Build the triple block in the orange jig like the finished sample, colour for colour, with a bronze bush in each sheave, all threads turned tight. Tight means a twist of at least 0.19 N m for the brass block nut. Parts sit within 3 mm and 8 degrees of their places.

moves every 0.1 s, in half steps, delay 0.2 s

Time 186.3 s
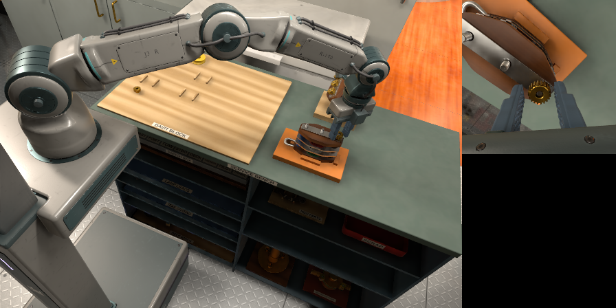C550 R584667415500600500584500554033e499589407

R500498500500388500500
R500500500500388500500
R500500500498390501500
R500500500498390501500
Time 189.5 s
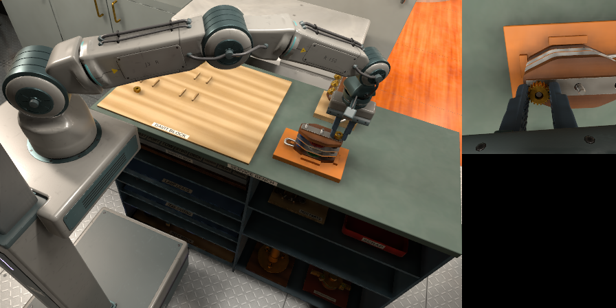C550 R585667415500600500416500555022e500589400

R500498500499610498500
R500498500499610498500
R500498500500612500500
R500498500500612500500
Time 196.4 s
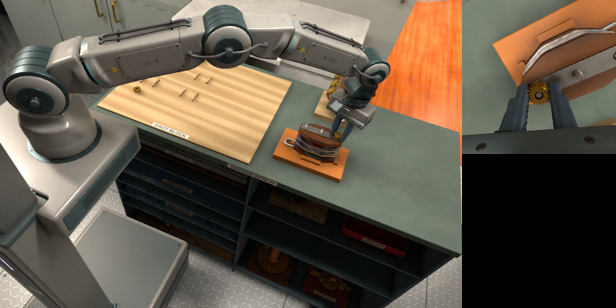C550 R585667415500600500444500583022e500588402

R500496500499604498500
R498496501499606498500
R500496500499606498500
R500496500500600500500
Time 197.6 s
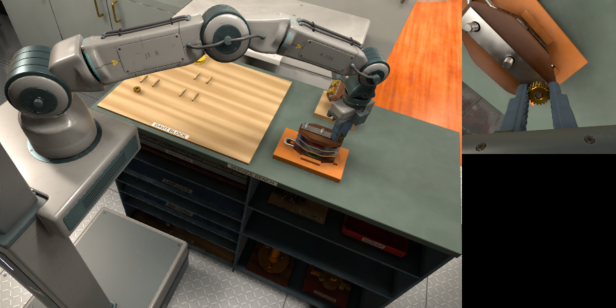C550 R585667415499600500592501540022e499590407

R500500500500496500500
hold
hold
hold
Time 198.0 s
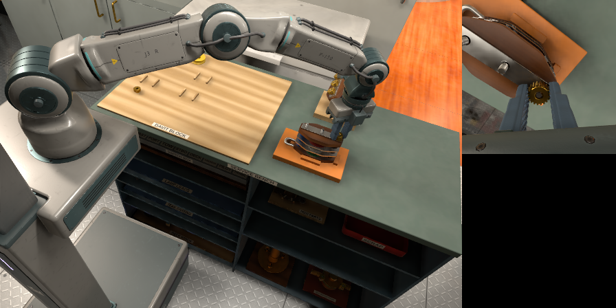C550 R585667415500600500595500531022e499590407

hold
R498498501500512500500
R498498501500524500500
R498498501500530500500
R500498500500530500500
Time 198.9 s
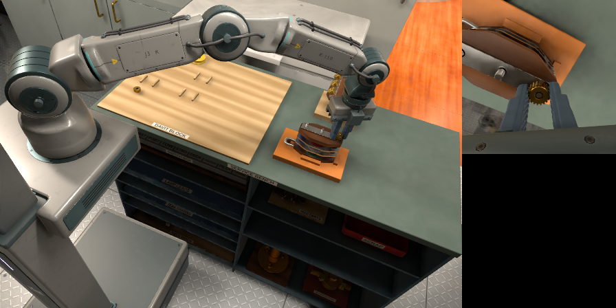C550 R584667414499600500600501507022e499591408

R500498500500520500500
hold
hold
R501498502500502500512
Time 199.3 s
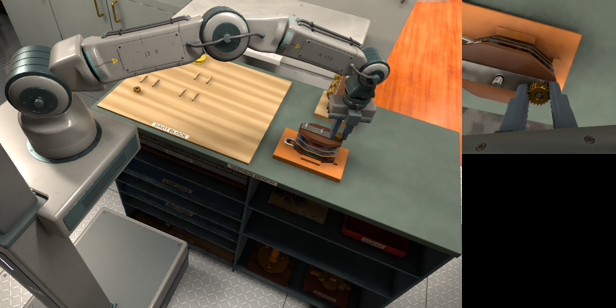C550 R584667414499600500600501491022e499591408

hold
hold
hold
hold
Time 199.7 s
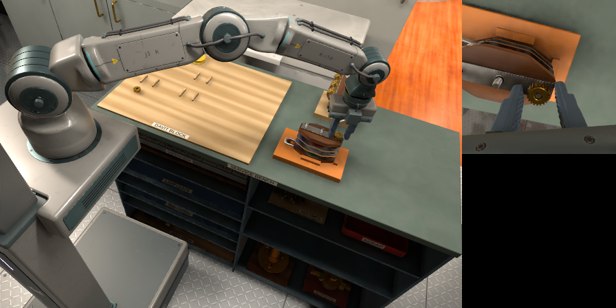C550 R585667415499600500600501490034e499591408

hold
R498496501
R498478501
R494460502499496498500
R466452513500472500500
R433456528500444500507
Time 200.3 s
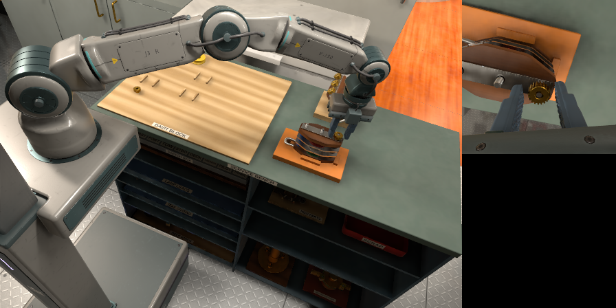C550 R584664415499600500600501490034e498588409

R411470541500424500500
R399488545500418500500
R399502543499416503500
R399506543499416503500
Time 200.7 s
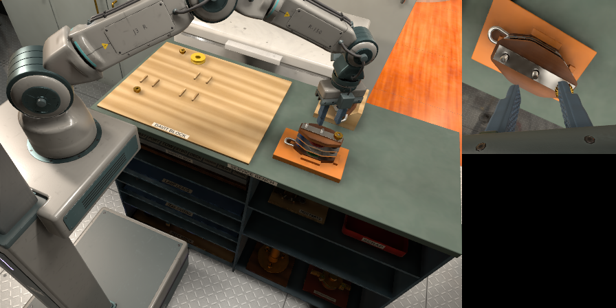C550 R570657421500600500594500533041e486564415

R399508543501414502500
R399510543501414502500
R399514545498416501500
R399516545498416501500
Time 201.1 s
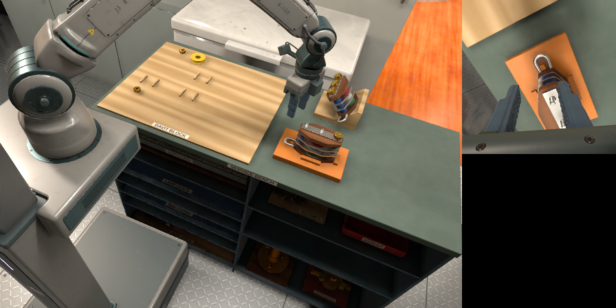C550 R548658430500600500557500582041e475550416

R399514545501416502500
R401514542501416502500
R401516544501416502500
R399518545499416503500
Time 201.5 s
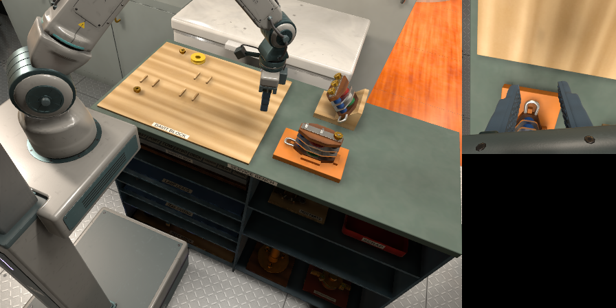C550 R527661440500600500498500600041e466542415

R401516544500416500500
R401516544500416500500
R399516545501416502500e482488503
R399516545499416503500e485492506
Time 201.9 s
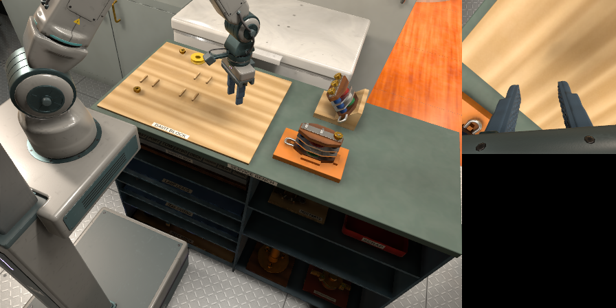C550 R506665449501600500440500580041e460537416

R401516544500416500500
R401516544500416500500
R399516545501416502500
R401516544501416502500
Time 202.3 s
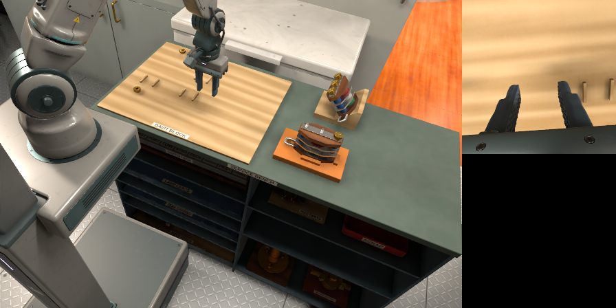C550 R484668458501600500404501529041e456536419

R401518544500416500500
R399518545498416501500
R401518544498416501500
R403518543501416502500
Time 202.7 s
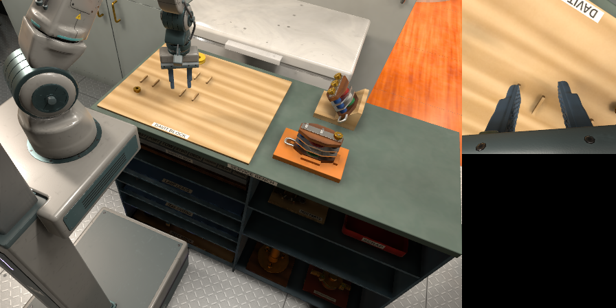C550 R463672467501600500406501467041e452537427

R403524543501416502500
R405530543500418500500
R414536539500424500500
R427538532500434500500
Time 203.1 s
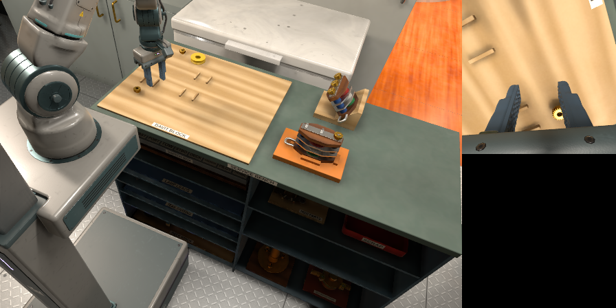C550 R442677476500600500443500418041e447541437

R448534522501458502500
R469526514501482502500
R487514505
R496504501
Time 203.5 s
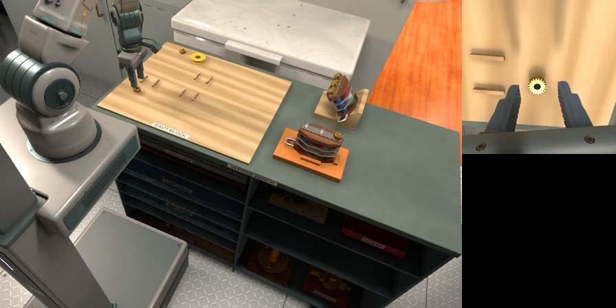C550 R428684482500600500480500402041e443547447

R500500500500500500500
hold
R502502499
R502514499
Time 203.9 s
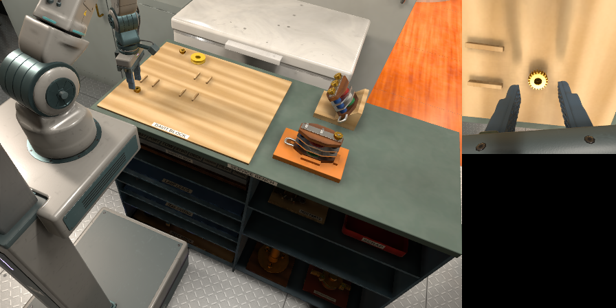C550 R427685483500600500481500402041e443547448

R504528500
R503532501
R502526499
R499514498
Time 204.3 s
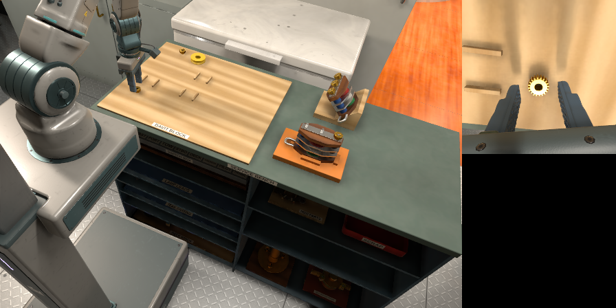C550 R427690483500600500481500402041e442550451

hold
hold
R502498499500500500460
hold
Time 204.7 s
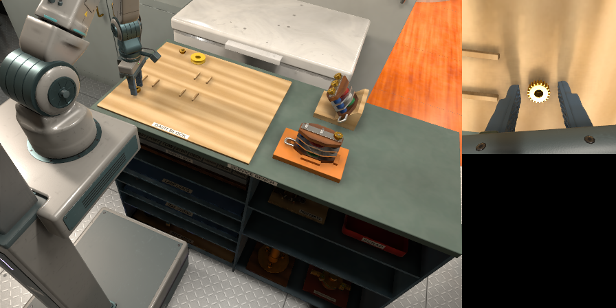C550 R427692483500600500481500402041e442552453

R500500500
hold
R500498500
R502480499
R507458497
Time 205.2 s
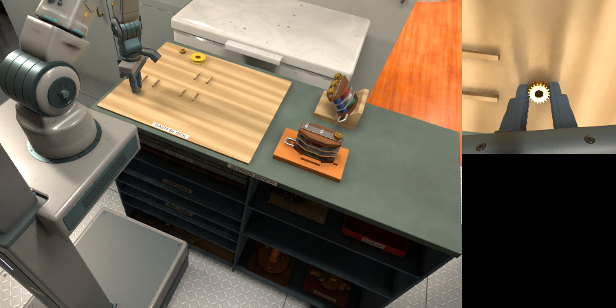C550 R427692483500600500481500402022e442551453

R533444485
R562440472500502500500
R584448462
R595460457500502500500
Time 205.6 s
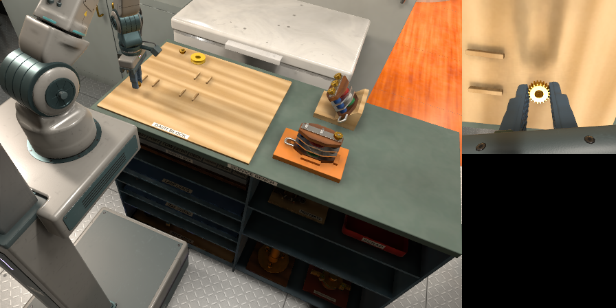C550 R432683481500600500481500402022e448544441

R599472456500504500500
R601476455
R601476455500502500500
R601476457500502500500
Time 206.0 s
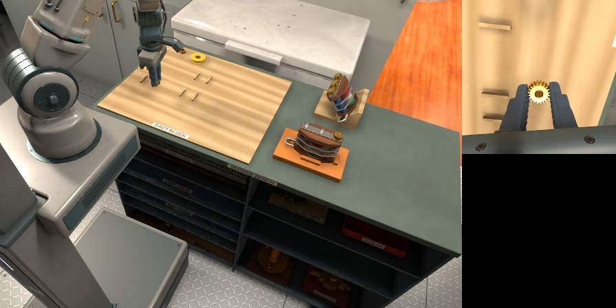C550 R452675472500600500478500402022e458540425

R601478455500504500500e539500427
R601478455e536502431
R601476455e529504435
R599476456499502498500e525506441
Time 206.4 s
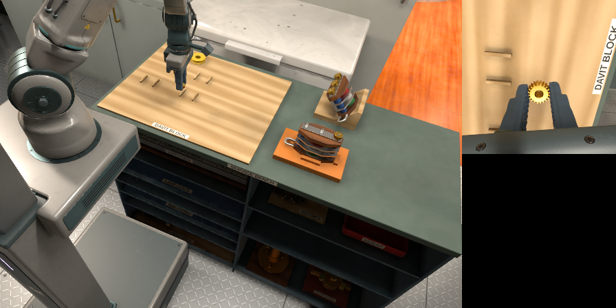C550 R474670463500600500476500403022e467540410

R599478456499504498500
R601478457
R601478457500502500500
R601478455500504500500
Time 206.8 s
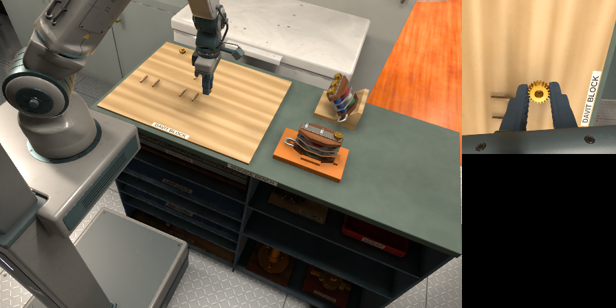C550 R495665453500600500475500403022e472542398

R601478455
R601476455
R601478455500502500500
R599478456499504498500
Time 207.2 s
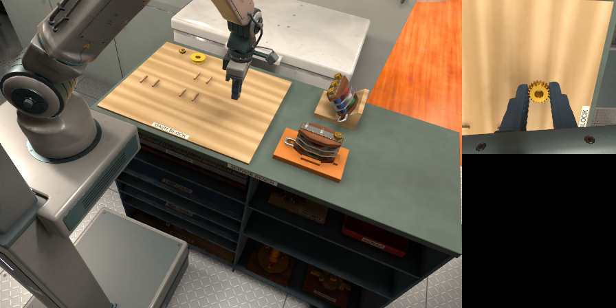C550 R517660444500600500473500404022e477546389

R599480458499504498500
R601480457
R601484455500502500500
R595488457
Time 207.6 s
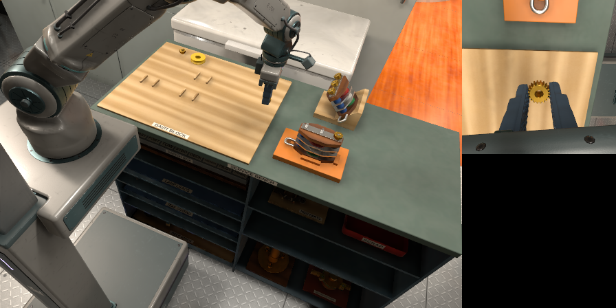C550 R539655435500600500471500404022e483553384

R583496464499504498500
R568506470e529546493
R546514480
R525518488
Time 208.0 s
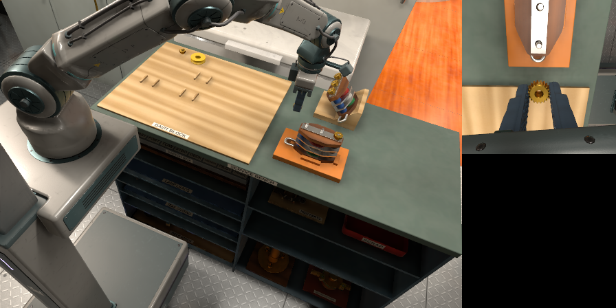C550 R558653427500600500469500405022e490563382

R509512496
hold
R500500500
hold
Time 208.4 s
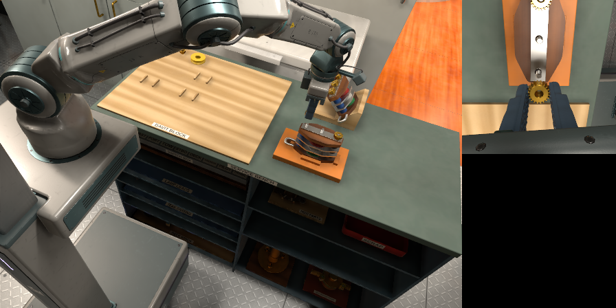C550 R563656424500600500469500405022e492566382

hold
hold
hold
R500502500
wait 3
R502510499
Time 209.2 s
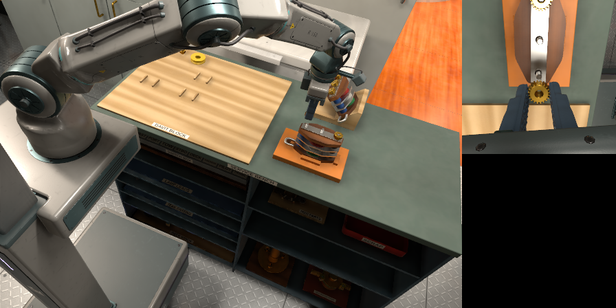C550 R563657424500600500469500405022e492566382

R506520498
R504524499
R502520499
R498516501
R500512500
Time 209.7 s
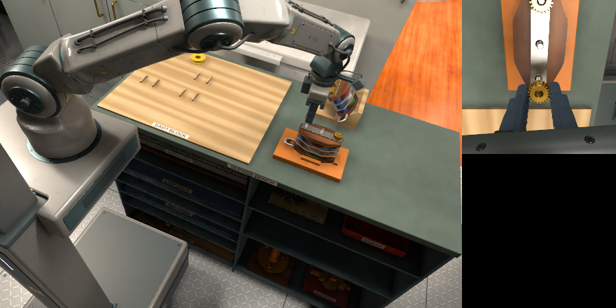C550 R564660424500600500469500405022e493569382

R500510500
R500508500
hold
R500502500
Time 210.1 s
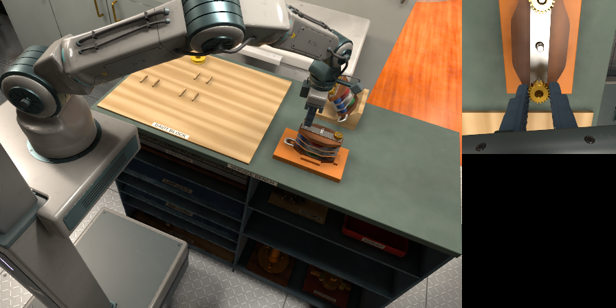C550 R564663424500600500469500405022e494570383

hold
hold
R500504500
R500508500501508502500
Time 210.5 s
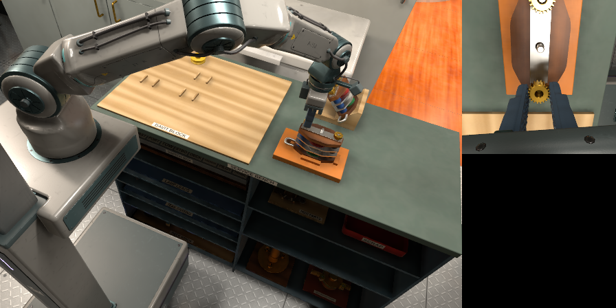C550 R564664424500600500469500405022e494570383

R500508500502546499500
R500502500500586500500
R500502500500606500500
R500502500500610500500
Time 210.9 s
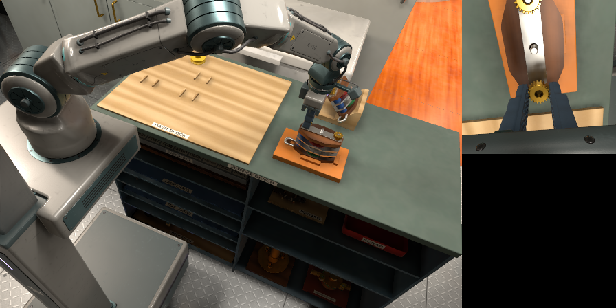C550 R564665424500600500440500420022e494570385

R500502500499612498500
R500502500499612498500
R500502500500612500500
R500502500500612500500e494494524
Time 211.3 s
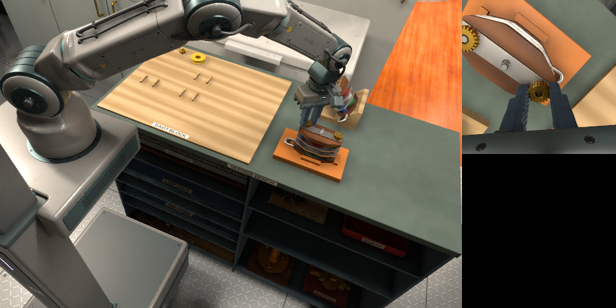C550 R564665424500600500401500489022e492566391

R500502500500612500500
R500502500500612500500
R500502500500612500500
R502500499500610500500
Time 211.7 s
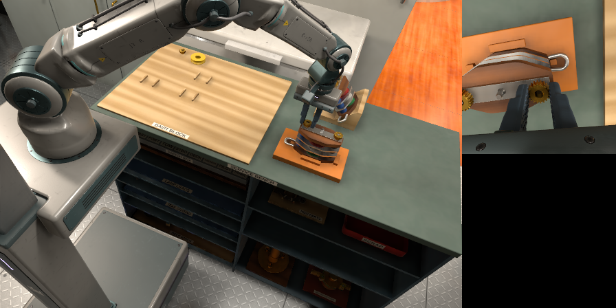C550 R564665424500600500424500565022e491565397

R502500499500610500500
R502500499499612498500
R502500499499612498500
R502500499500612500500
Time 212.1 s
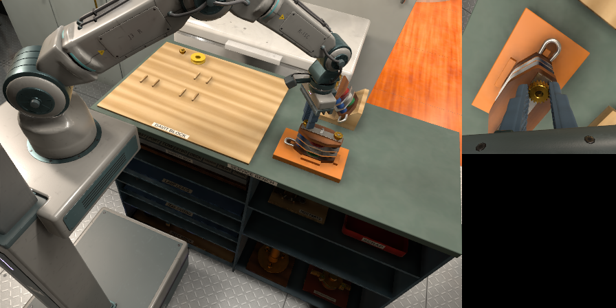C550 R564665424500600500495500600022e489564404

R502500499500612500500
R502500499499610498500e495500526
R502500499499610498500
R502500499499612498500
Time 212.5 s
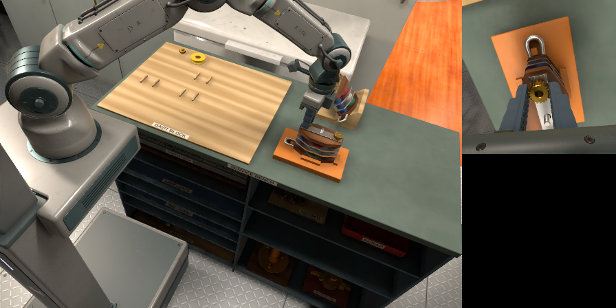C550 R563665424500600500570500572022e488564410

R502500499499612498500
R502500499499612498500
R501500497500612500500
R501498497499610498500
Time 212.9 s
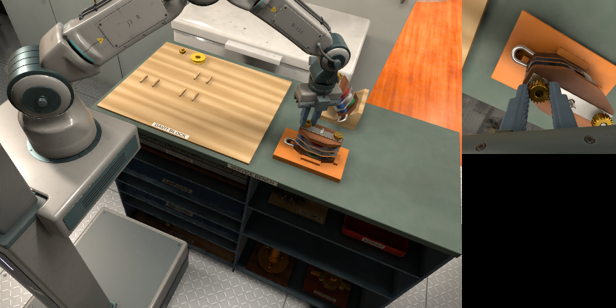C550 R563665424500600500600500498022e486566417

R502498499499610498500
R502498499499606498500
R502498499499584498500
R502498499499554498511
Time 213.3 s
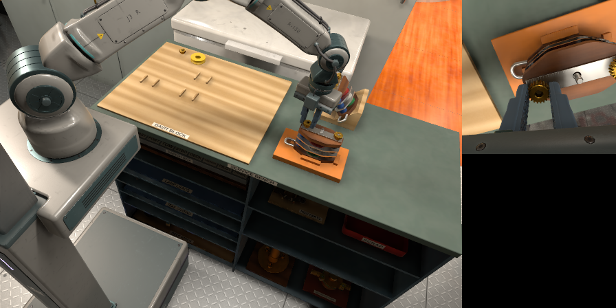C550 R563666424500600500568501427022e485568423

R502498499500530500500
R498500501500514500500
hold
hold
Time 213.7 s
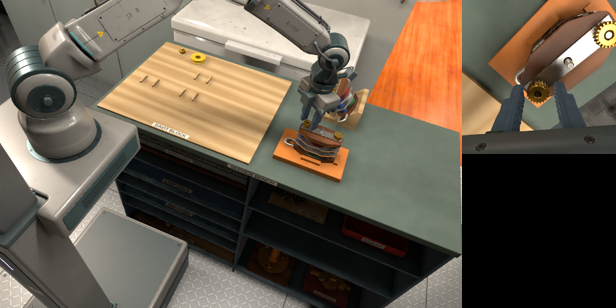C550 R564665424500600501546501411033e485569425

hold
R500500500498454501500
R500500500498408501500
R501500497500390500500
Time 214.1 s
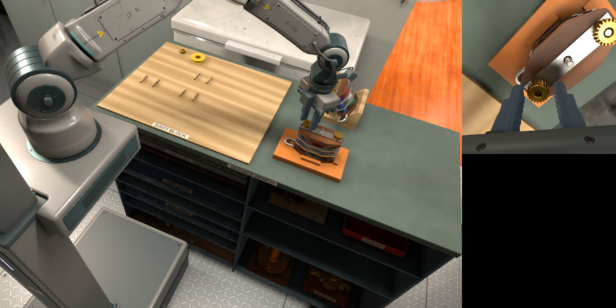C550 R564665424500600500555500417033e485568424

R499500498500390500500e509486462
R498500501501388502500
R500500500501388502500
R500500500500388500500
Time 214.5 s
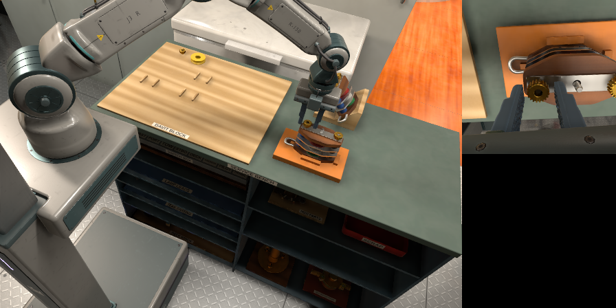C550 R564665424500600500599500483033e486566417

R500500500500390500500
R500500500500390500500
R500500500500388500500
R500500500498388501500
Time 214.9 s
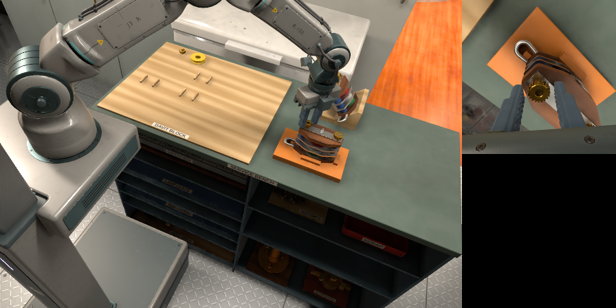C550 R564665424500600500580500560033e488564411

R500500500498388501500
R500500500501390502500
R500500500501390502500
R500500500500388500500
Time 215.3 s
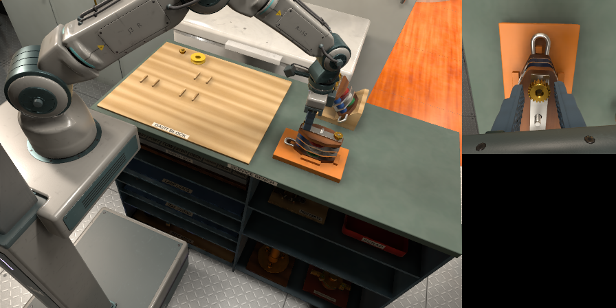C550 R564665424500600500520500598033e489564407

R498502501500388500500
R498502501500388500500e510506464
R500500500500390500500
R500500500500390500500
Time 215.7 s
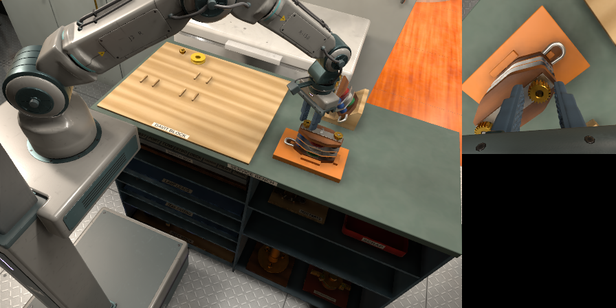C550 R564665424500600500434500575033e491565398

R498500501499388503500
R498500501499388503500
R500500500500390500500
R499500498500390500500
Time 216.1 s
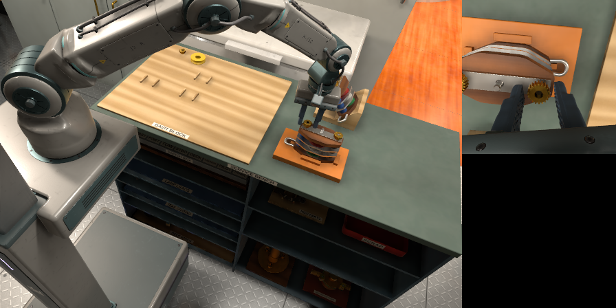C550 R564665424500600500400500503033e492567392

R498500501500388500500
R501502502500388500500e509516467
R500500500500394500500
R500500500501418502500
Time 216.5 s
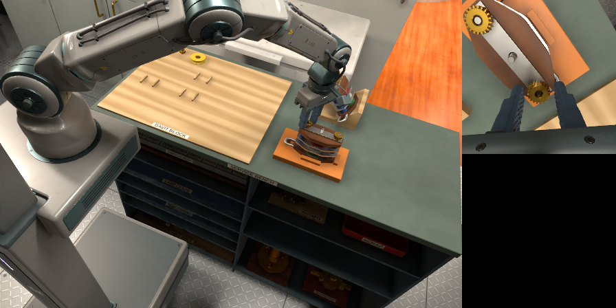C550 R564665424500600500429500429033e494569386

R500500500501446502467
R500500500500470500500
R498500501500486500500
hold
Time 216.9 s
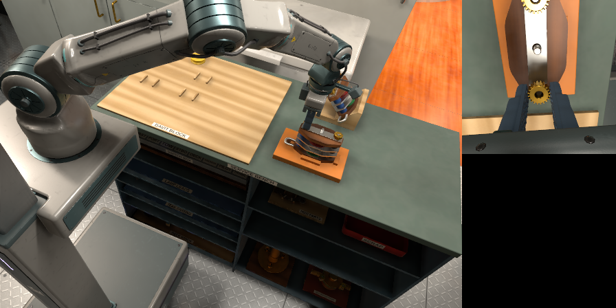C550 R564665424500600500467500406023e495571383

hold
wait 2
R500500500500546500500
R500500500500592500500
R500500500500610500500
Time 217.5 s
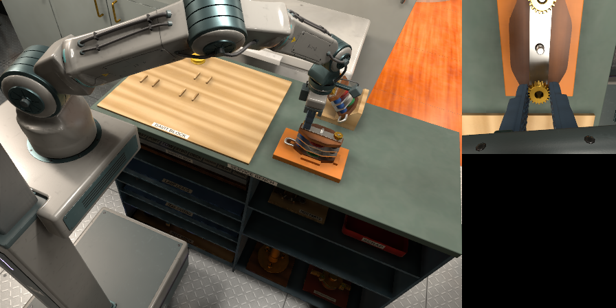C550 R564665424500600500466500406022e494571383

R500500500499610498500
R500500500499612498500
R500500500500612500500
R500500500500612500500e494492524
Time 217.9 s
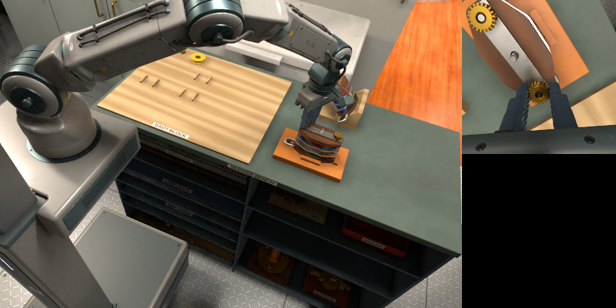C550 R564665424500600500413500450022e493568388

R500500500499610498500
R500498500499610498500
R500498500499612498500
R500498500499612498500
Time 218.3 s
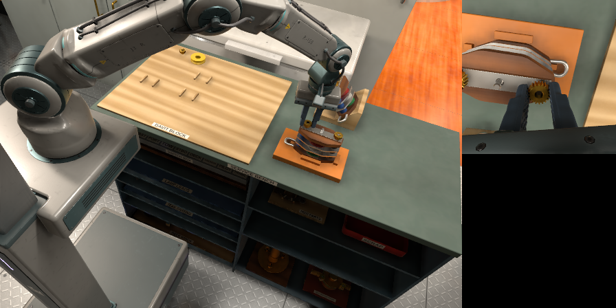C550 R564666424500600500408500538022e491566395

R502498499499612498500
R502498499499612498500
R502498499499612498500
R502498499499610498500
